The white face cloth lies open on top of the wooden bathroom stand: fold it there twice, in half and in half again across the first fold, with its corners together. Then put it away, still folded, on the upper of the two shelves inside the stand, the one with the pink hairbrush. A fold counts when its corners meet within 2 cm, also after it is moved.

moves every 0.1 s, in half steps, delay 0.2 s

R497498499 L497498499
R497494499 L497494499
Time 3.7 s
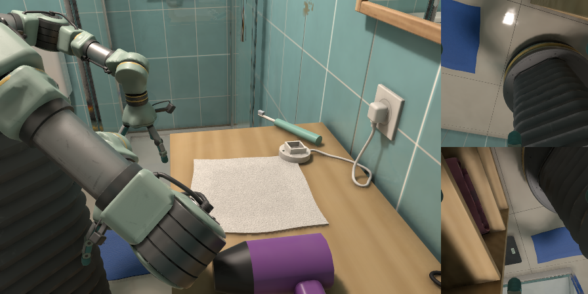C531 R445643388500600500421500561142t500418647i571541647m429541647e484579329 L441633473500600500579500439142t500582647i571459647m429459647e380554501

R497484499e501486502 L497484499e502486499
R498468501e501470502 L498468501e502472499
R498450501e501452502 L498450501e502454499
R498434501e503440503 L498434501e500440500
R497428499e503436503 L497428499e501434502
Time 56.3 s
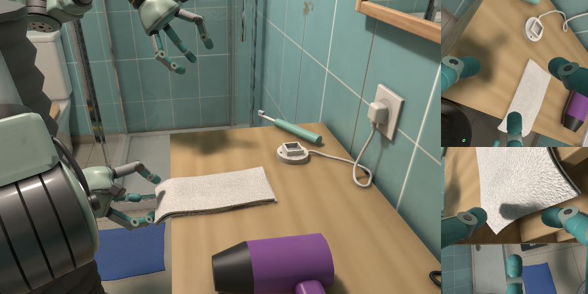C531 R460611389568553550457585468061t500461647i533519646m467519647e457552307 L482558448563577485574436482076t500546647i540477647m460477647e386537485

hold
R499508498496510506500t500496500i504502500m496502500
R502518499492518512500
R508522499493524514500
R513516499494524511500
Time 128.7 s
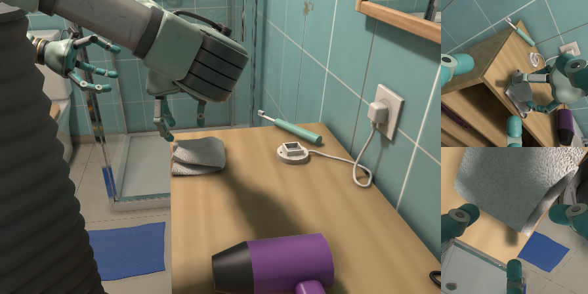C531 R472596435522598496403521494078t500452647i540524646m459523646e492540375 L430571465594533507533406502090t500553647i546474647m455473647e307570472

R473534483507510486500
R481534486
R488532492504504494500
R494528496
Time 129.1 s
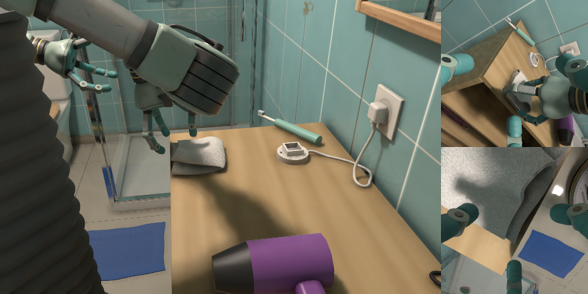C531 R468602432529596499404529501079t500452647i541524646m459524646e489546374 L430571465594533507533405502090t500553647i546474647m455473647e307570472

R497522497
R497516499
R497510497499500498500
R488510498499500487500
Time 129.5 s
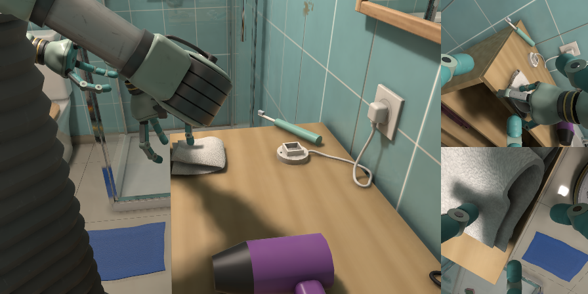C531 R467606431531595499405531503079t500452647i541524646m459524646e487548373 L430571465594533507533406502090t500553647i546474647m455473647e307570472

R479512496499500472500
R470516496499500461500
R467518495498500455500e461528561
R468518496500500454500e465516574
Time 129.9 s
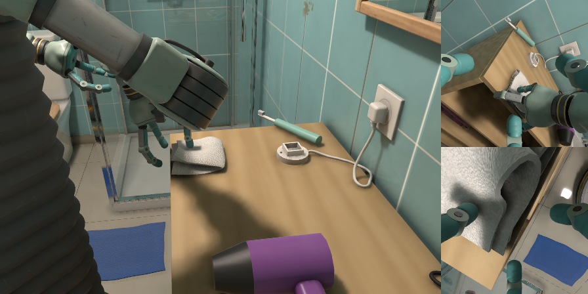C531 R466609431538592498408538503080t500451647i541524646m459524646e484551376 L430571465594533507533406502090t500553647i546474647m455473647e307570472

R470516496499500452500t500501500e470498592
R471518497500500454500e472478617
R474516496500500454500e467456645
R479516496500500454500e454444661
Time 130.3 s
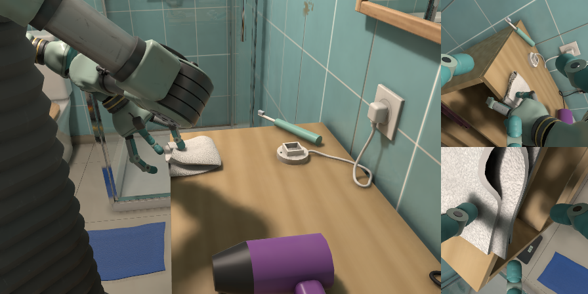C531 R462611430559580498420559502080t500451647i541524646m459524646e479552389 L430571465594533507533405502090t500553647i546474647m455473647e307569472

R487512495500500454500e439444657
R496506495500500465500t500502499
hold
R502498495500502491500t500502500
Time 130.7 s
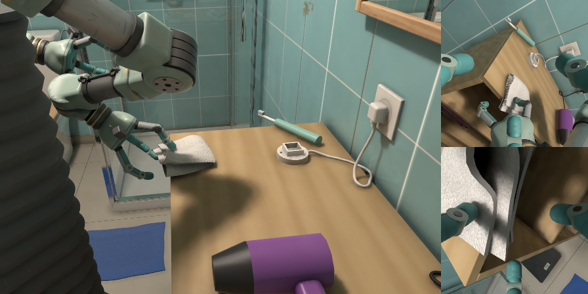C531 R459614430577564498436577501080t500451647i541524646m459524646e471544413 L430571465594533507533406502090t500553647i546474647m455473647e307570472

R500498496
hold
hold
hold
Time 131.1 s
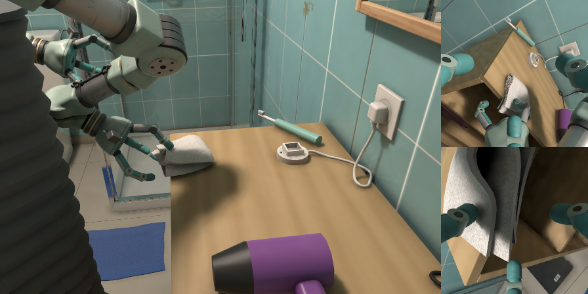C531 R459614430581559498441581502079t500453646i541524646m459524646e469543416 L429570465594533507533405502090t500553647i546474647m455473647e307570472

hold
R497498503
R498498510e496498506
R497498519t500499500e493496509
R497496523e490494513
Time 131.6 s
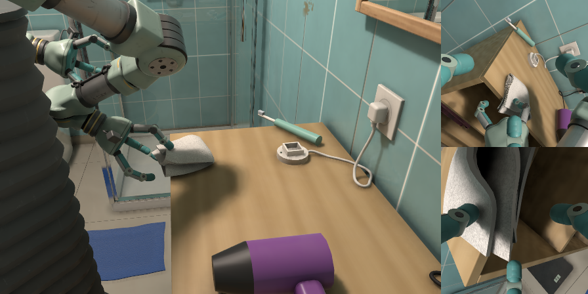C531 R459614430581559497441581502079t500453647i541524646m459524646e469543416 L429571465594533507533405502090t500553647i546474647m455473647e307570472

R495496524e490494513
R496496521e492494512
R497490514e496486517
R501484506e500478520
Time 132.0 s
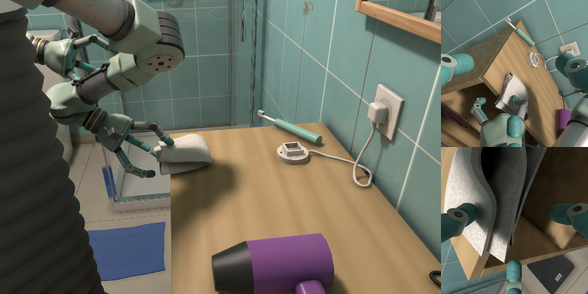C531 R459614434581559497441581502079t500452647i541524646m459524646e468542419 L429570465594533507533405502090t500553647i546474647m455473647e307569472

R508480494e507472517
R515480485e515472509
R525486476e522476499
R530492474e526484489
